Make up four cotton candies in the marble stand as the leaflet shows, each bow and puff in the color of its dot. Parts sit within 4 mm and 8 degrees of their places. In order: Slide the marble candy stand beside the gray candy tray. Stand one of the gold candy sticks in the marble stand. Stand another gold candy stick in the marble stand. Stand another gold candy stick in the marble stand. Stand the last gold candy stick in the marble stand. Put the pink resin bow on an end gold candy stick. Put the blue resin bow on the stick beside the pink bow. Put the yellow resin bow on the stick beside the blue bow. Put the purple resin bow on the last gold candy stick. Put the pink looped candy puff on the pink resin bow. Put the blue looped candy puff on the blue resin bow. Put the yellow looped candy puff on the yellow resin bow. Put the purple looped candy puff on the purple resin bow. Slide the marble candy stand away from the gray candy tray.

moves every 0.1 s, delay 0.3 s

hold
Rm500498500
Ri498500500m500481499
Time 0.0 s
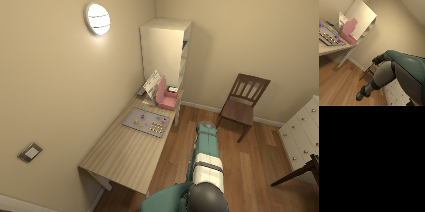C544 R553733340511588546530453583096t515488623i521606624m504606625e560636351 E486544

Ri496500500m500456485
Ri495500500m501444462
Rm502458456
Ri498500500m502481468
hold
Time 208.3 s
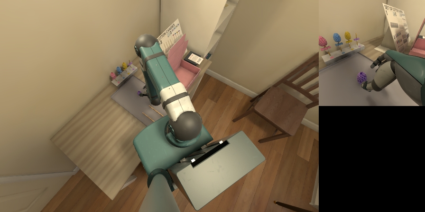C566 R468720382438576517526500597033t515513624i515580625m507543574e488596360 E470566

R494504502500499500500
R489508503500498500500
R487512504500497500500
R488513503
R492512502500498500500
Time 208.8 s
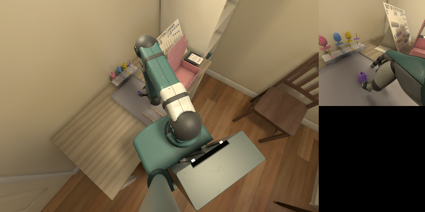C566 R466721382437576516525500597033t515513624i515580625m507543574e487596360 E470566

R496510501
R498506500
hold
R500500500
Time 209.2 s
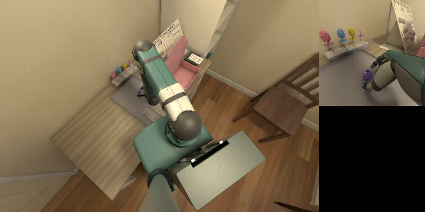C566 R462726383437576514522500598033t515513624i515580625m507543574e484601359 E470566

hold
Rt500506500i500495500
R500501500
R500502500i500495500
Rt500504500i500495500
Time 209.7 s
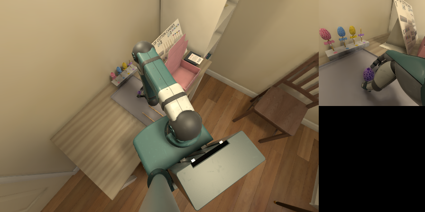C566 R461728383437576514522500598033t515514624i515580625m507543574e484603359 E470566

Rt500503500i500495500
Rt500503500i500495500
Rt500503500i500495500
Rt500504500i500495500
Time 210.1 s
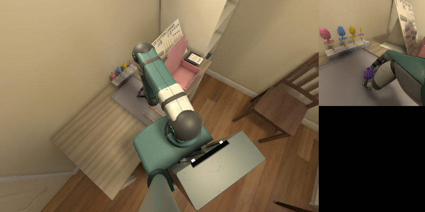C566 R461728383437576514522500598023t515520624i515573626m507543574e484603359 E470566

Ri500495500
Rt500501500i500498499
Rt500504499i500495498m500500498
Rm500500497
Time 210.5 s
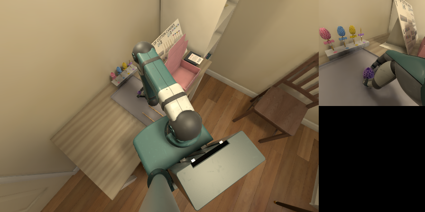C566 R461728383437576514522500598018t515523624i515568626m507543574e484603359 E470566

Rt500506499i500495499m500500497
R500499500m500500497
R500493500m500500497
R500487501m500500497
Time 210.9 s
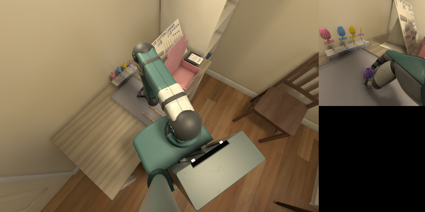C566 R461728383437576514522500598017t515523624i515567625m507543572e484603359 E470566

R500483505
R498481512499501500500m500500498
R494478528499502500500
R490476543500503500500
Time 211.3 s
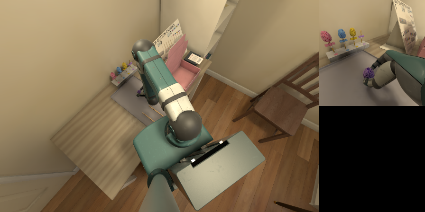C566 R461725384437576514522500598016t515524624i515567625m507543569e484600359 E470566

R488474551
R488474551500502500500
R488474551500502500500
R489474551501501499500
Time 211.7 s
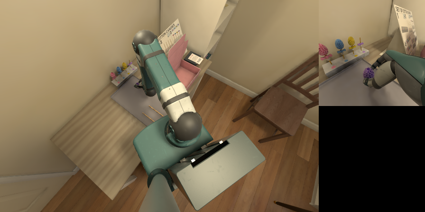C566 R458715398437576516525500597016t515524624i515567625m507543567e487590358 E470566

R490475551501501499500
R491476551501502500500
R492476550501502500500
R492478546
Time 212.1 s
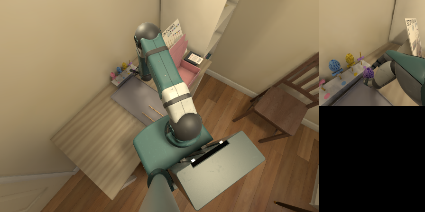C566 R452704420438577518527500596016t515524624i515567625m507543567e490582357 E470566

R494488533500502501500
R497499520
R499507509
R500510502
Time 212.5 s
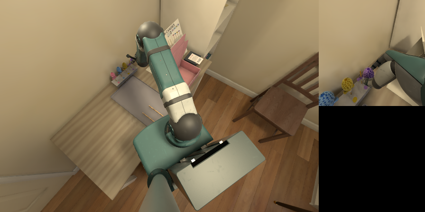C566 R447694440439577519529499596016t515524624i515567625m507543567e492582358 E470566

R501507500
R501502500
hold
hold
